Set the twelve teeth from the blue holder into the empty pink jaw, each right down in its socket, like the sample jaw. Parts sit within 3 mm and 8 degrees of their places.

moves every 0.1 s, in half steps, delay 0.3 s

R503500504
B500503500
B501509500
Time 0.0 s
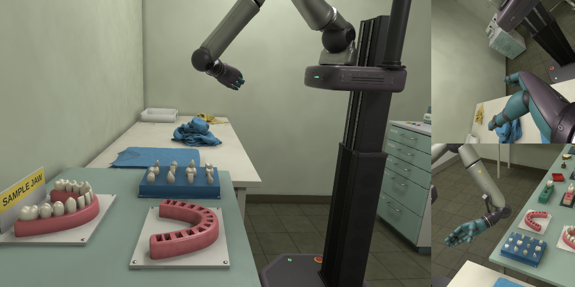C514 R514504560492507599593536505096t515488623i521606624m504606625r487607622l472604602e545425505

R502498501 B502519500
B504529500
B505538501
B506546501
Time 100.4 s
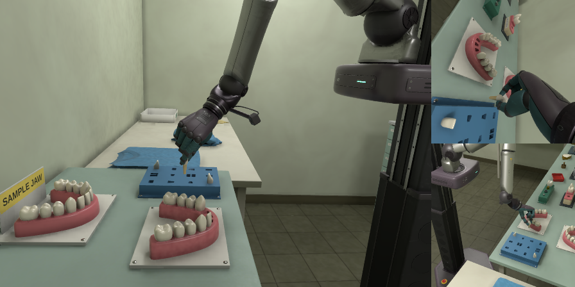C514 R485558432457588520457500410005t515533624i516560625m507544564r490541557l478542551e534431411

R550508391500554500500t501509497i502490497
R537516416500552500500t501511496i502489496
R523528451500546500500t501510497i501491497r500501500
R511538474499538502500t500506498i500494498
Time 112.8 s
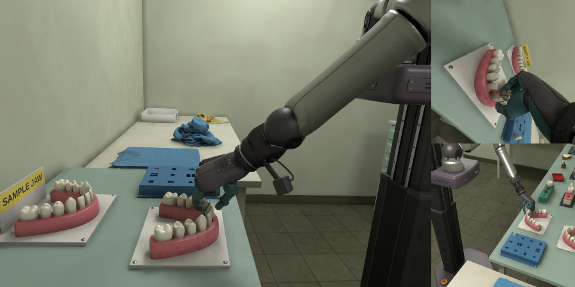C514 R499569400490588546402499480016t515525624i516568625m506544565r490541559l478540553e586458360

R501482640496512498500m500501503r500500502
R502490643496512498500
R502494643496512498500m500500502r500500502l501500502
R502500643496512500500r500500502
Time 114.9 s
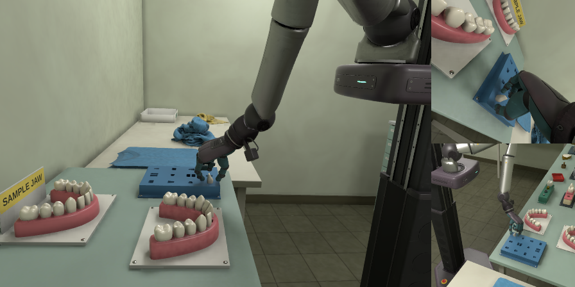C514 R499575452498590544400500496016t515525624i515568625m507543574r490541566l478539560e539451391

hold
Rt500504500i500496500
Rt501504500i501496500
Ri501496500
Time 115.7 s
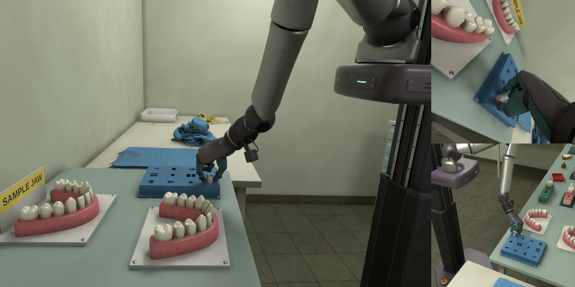C514 R499576452498590544400499496005t515532624i516562626m507543575r490541566l478539560e539452391

R502426496500488500500t501510497i501494497r500500497e515424510
R503420490500478500500t501511498i501493498m500500497l501500497e513416523
R505430482500464500500t500509498i501492498m500500497r500500497e509424530
R507446474498456499500m500500497r500500497l501500498e505438530
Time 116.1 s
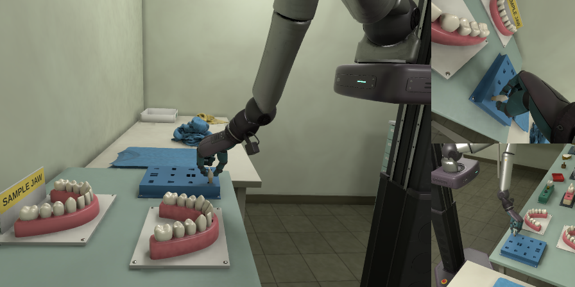C514 R499567451496590544400500493004t515533624i516560625m507543572r490541563l479539558e540445391

R506464467498448499500m500500497l501500498
R507478465498446499500t501508498m500500497r500500497l500500498
R508488463500446500500m500500497l500500498
R508494463500446500500t501510497i502489496m500500497r500501497l500500498
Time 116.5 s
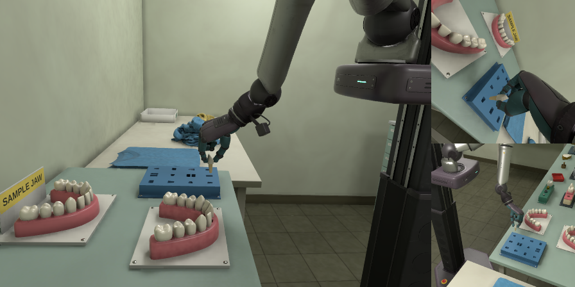C514 R499559447488590542404500473004t515533624i515561626m507543569r490540561l479540555e542434396

R506498463500446500500t501508498i502491497m500500497l500501498
R505498464498446499500m500501498
R504500466497446501500r500501499l500501499
R506500467497446501500l500501499
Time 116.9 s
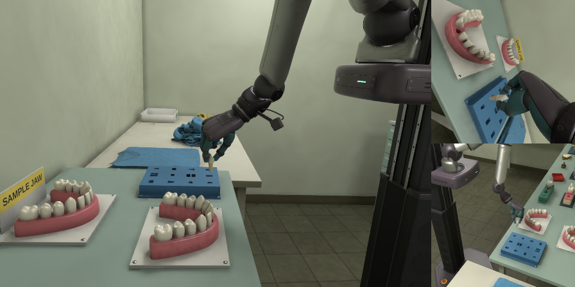C514 R500558441477590537416500446004t515533625i516560626m507544565r490541558l479540553e540433399

R506500467500446500500
R506500467500446500500e490510506
R504498466500446500500e492512507
R504498466498446499500e492512503
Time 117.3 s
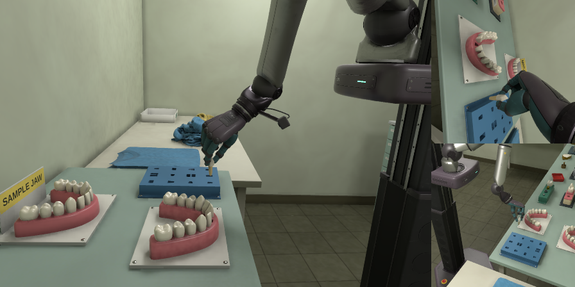C514 R500558435467590529435500424005t515533625i516560626m507544564r490542557l478541551e538434401

R503498468498446499500e492512507
R505498469498446499500e492512503
R503500468500446500500e494512503
R503500468500446500500e495512497
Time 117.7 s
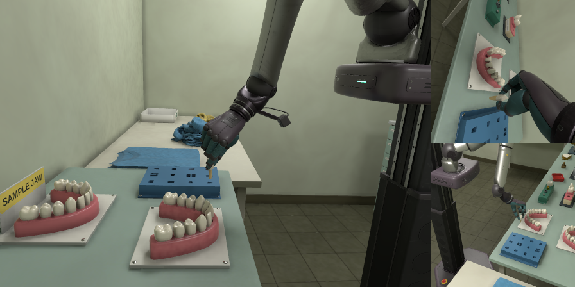C514 R500558428460590516463500407005t515533625i516560626m507544564r490542557l478541551e537435402

R504500466500446500500
R503498468498446499500
R503498468498446499500
R502498467498446499500
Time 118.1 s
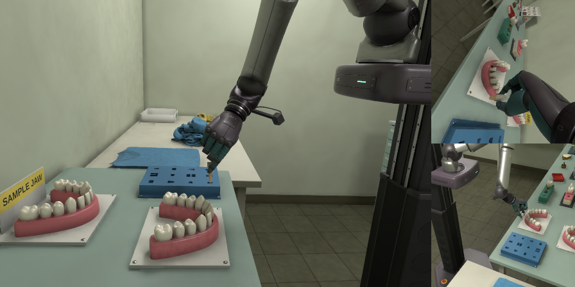C514 R500558423457590506488500401005t515533625i516560626m507544564r490542557l478541551e536437402

R502500467500446500500t502509497r500501500
R502500467500446500500
R502498467500446500500
R502498467498446499500e501522485
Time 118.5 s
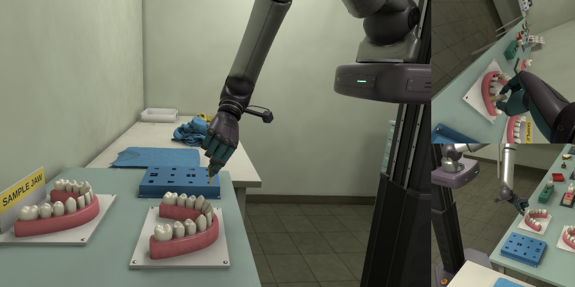C514 R500558417457590492518500402005t515533625i516560626m507544564r490542557l478541551e536439401

R499498468498448499500
R499500468500448500500
R500500466500446500500
R500498466500446500500
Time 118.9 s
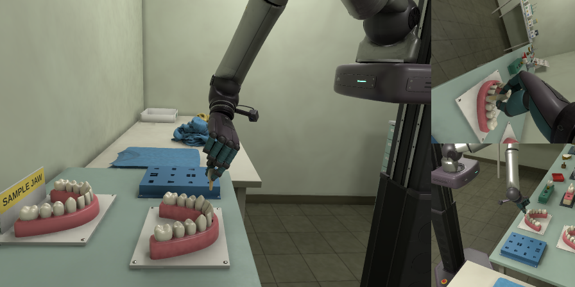C514 R500558411462590480545500411005t515533624i516560626m507544564r490543557l478541551e536442399

R500498466500446500500
R499498468500446500500
R500498466500446500500
R498498465498446499500
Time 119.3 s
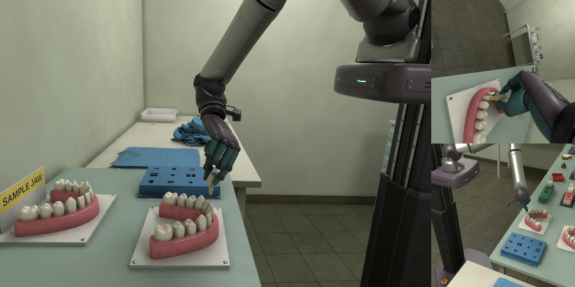C514 R500558405469590470569500428005t515533624i516560626m507544564r490543557l478541551e536445397

R498500465500446500500
R497504467500446500500
R499508472500446500500
R500516479500448500500
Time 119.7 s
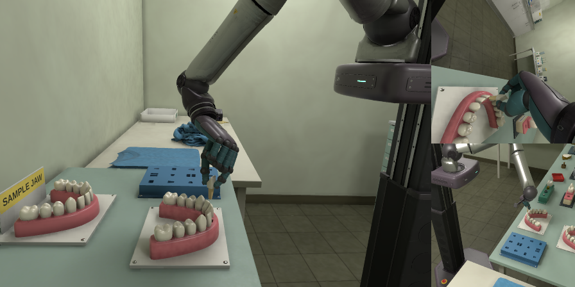C514 R500558399479590462587499451005t515533624i516560626m507544564r490543557l478541551e537449395

R499528488498456499500
R500538496499464502500
R500538500e494546499
R501530503499488502500
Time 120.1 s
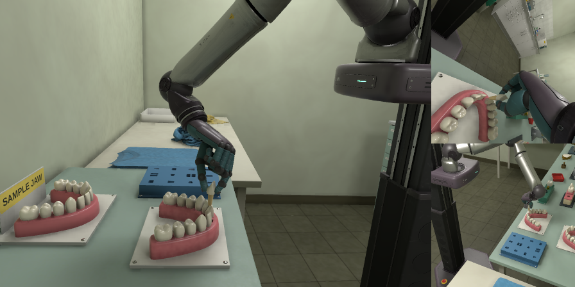C514 R500560395491590458597500477005t515533624i516560626m507544564r490543557l478541551e537454393

R501520503
R502512501
hold
hold
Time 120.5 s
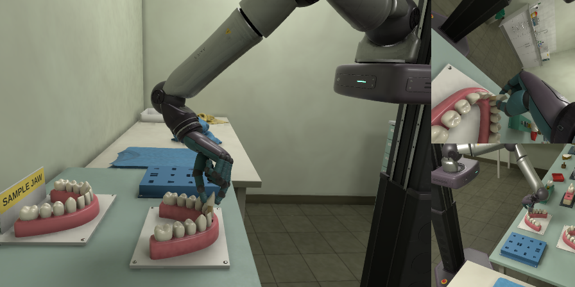C514 R500566395495590457599500487005t515533624i516560626m507544564r490543557l478541551e536460393

hold
hold
R499504502502502492500
R499512502505504487500
R499522502
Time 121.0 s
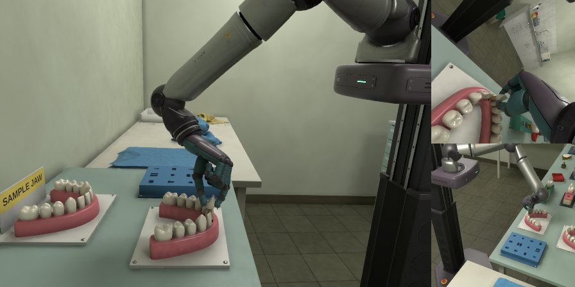C514 R500567394495590457599500487005t515533624i516560626m507544564r490543557l478541551e536461393

R499530502502502492500
R502532501
R502530501
R504526502
